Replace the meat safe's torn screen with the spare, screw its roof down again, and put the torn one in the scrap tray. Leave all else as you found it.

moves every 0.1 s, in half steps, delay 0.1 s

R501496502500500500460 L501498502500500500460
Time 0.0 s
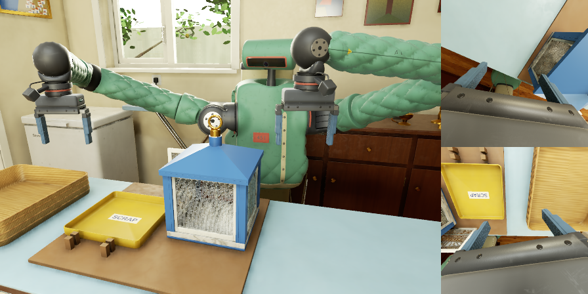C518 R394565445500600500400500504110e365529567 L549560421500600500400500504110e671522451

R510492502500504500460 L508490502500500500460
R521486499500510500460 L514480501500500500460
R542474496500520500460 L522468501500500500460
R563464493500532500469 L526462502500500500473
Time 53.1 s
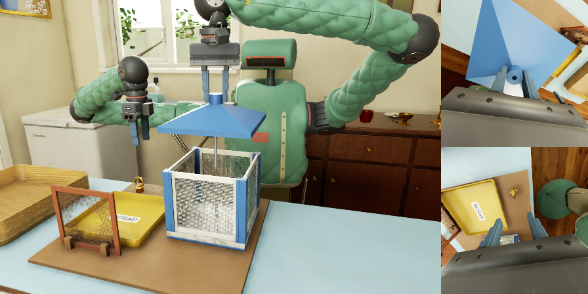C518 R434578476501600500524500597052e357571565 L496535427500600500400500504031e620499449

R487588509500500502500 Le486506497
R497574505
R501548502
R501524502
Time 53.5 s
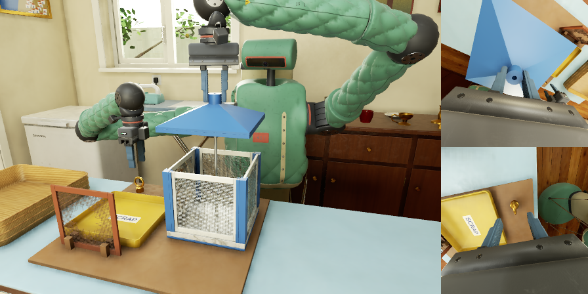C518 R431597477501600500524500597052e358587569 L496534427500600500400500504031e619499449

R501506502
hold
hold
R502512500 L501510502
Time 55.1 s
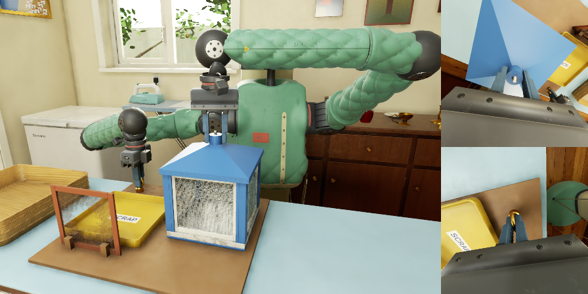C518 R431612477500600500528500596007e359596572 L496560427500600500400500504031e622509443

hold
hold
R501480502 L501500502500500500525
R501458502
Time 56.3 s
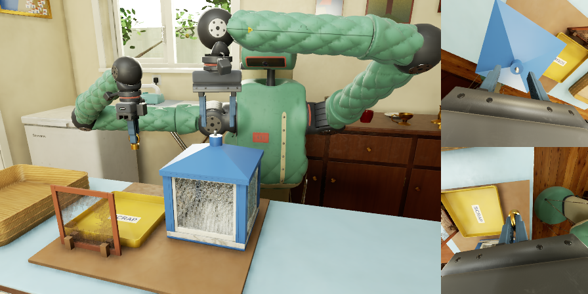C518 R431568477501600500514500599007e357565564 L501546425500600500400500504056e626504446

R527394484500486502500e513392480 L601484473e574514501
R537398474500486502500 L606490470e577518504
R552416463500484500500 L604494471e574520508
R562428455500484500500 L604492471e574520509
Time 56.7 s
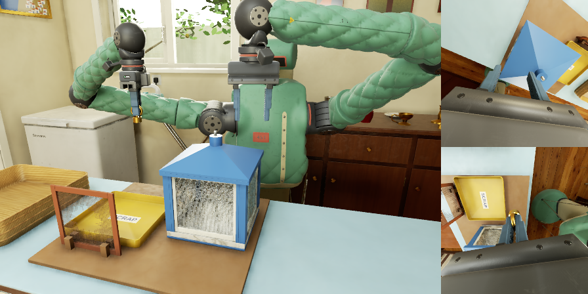C518 R440545470500600500501500600007e362538559 L526544418500600500400500504056e645506449

R575448446500486500500 L604492471e571520511
R582464440500488500500 L604492469e571522513
R585482436499488498500 L604492469e570524515
R585492438499490498500 L601492473e564522515
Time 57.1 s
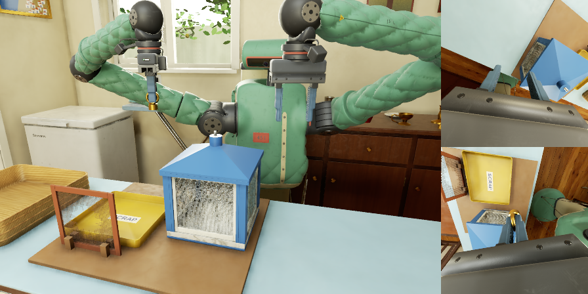C518 R456539458500600501492499600007e373513548 L546543412500600500400500505056e663510453

R585496438498490500500 L592492477e558522516
R587498437498490500500 L581494480e548520514
R587498437500490500500 L557494487
R585498436500492500500 L530496493
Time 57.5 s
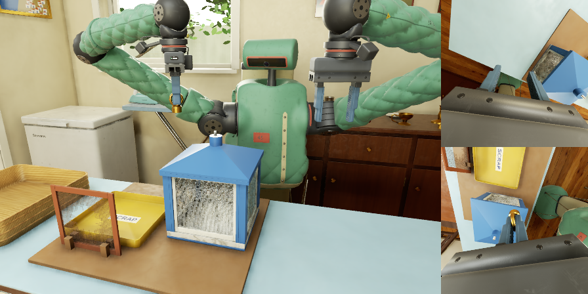C518 R475539444500600501485499599007e386497533 L563542407500600500400500505056e675514457

R586498434498490500500
R583500438499490498500e568464415 L504498501
R572512449499492498500e556480423 L501496502
R556522462498494500500e545490435
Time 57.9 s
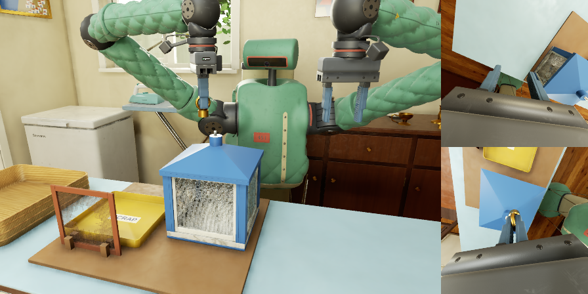C518 R493540430500600501478499598007e401488517 L564542406500600500400500504056e676514458

R531522481
R511516497
R500508502
hold
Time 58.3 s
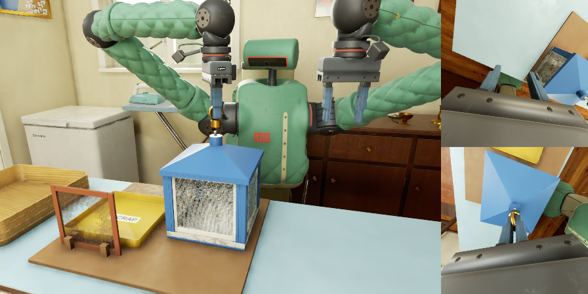C518 R497544427500600500477500597007e403487513 L564542406500600500400500504056e676514458

hold
hold
hold
hold
R501502504
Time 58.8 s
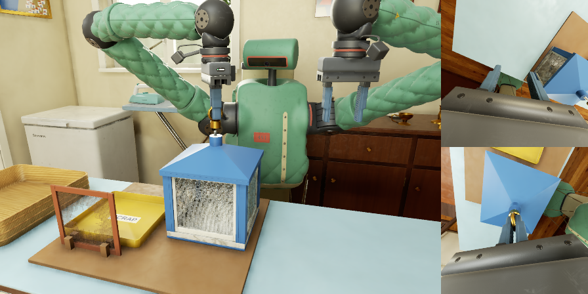C518 R496545427500600500477500597007e403487513 L564542406500600500400500504056e676514458

R503510505500498498500
R503514503
R501514502
R501512502
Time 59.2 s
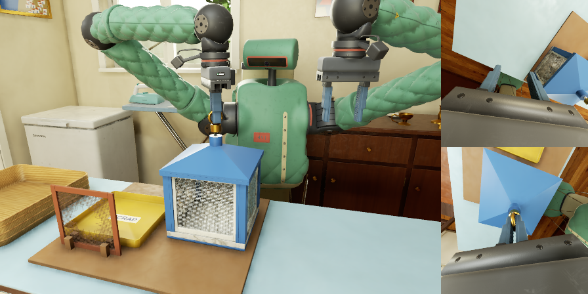C518 R496548427501600501476500597007e402488513 L564542406500600500400500504056e676514458

R501508502500500502500
R501502502
R501502502500504502500
R501502502500526502500
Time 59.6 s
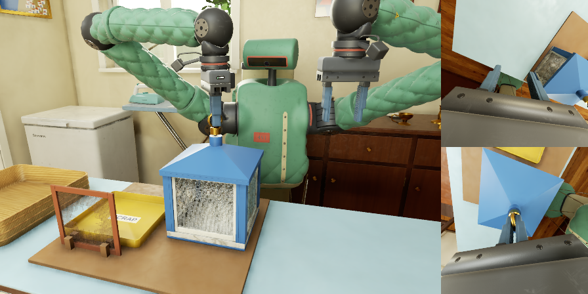C518 R496549427501600500477500597007e402488513 L564542406500600500400500504056e676514458

R501502502500552502500
R503502503500578502500e527470507
R503502503500600502500
R503502503502608500500
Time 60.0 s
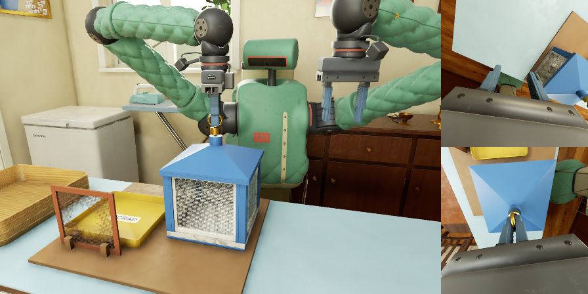C518 R496549427501600500532500595007e407481517 L564542406500600500400500504056e676514458

R503502505502608500500e548450516
R503500505501610502500
R503500505502610500500
R503500505502608500500e548464507
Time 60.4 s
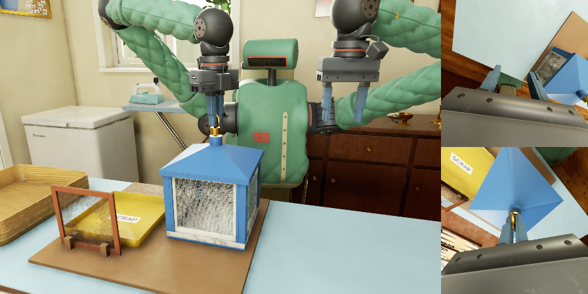C518 R496549427501600499591500542007e418469525 L564542406500600500400500504056e676514458

R503500505502606500500e521490491
R505500505502590500500e492516473
R505500505502566500537e476532463
R505500505502538500500
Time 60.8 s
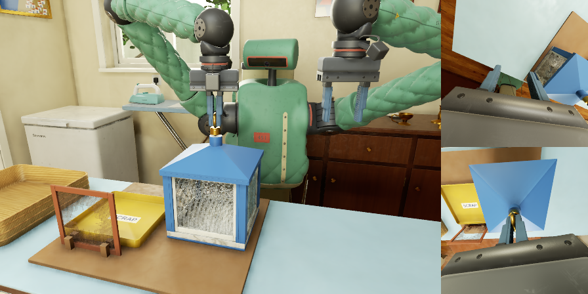C518 R496549427500600499597500478007e417470524 L564542406500600500400500504056e676514458

Re497512477
hold
hold
hold
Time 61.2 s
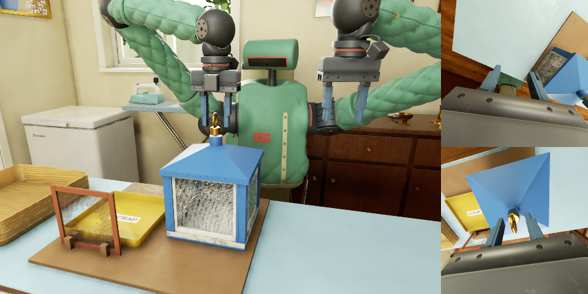C518 R497549427500600500596500473044e416472523 L564542406500600500400500504056e676514458

hold
hold
hold
R510494511e493514480
R520490519e480526473
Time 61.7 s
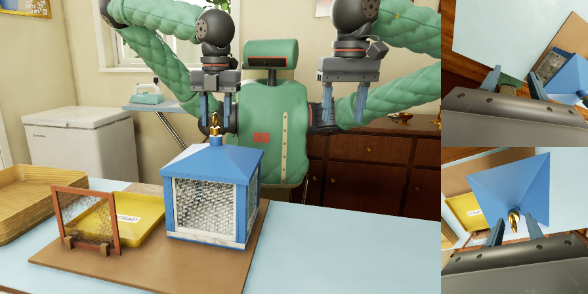C518 R497549427500600500596500473044e415472522 L564542406500600500400500504056e676514458

R530492528500488500500e476536463
R539496528500474500500e478540456
R540500512500468500500e487540443
R538498495500468500500e495540433
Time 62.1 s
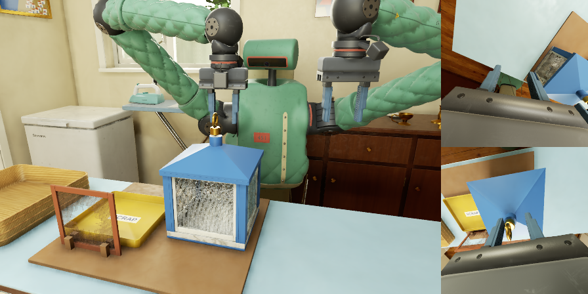C518 R503548432500600500599500485044e410480515 L564542406500600500400500504056e676514458

R528498476500468498500e505532437
R515498463500468498500e511524447
R497498462500468500500e506524458
R480498471500468500500e493528470
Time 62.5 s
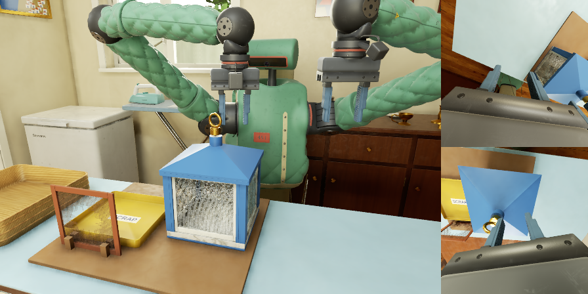C518 R508548426500600500600500510044e410485506 L564542406500600500400500504056e676514458

R468498488498468500500e479530485
R460498505498468500500e470532497
R460498528500468500500e463532508
R465496543500468500500
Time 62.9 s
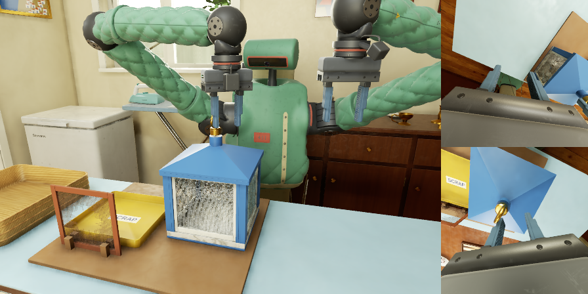C518 R501549424500600500594500533043e403491508 L564542406500600500400500504056e676514458

R479496555500468500500
R495498556500468500500
R514498546500468500500
R529498532502468500500e507508481
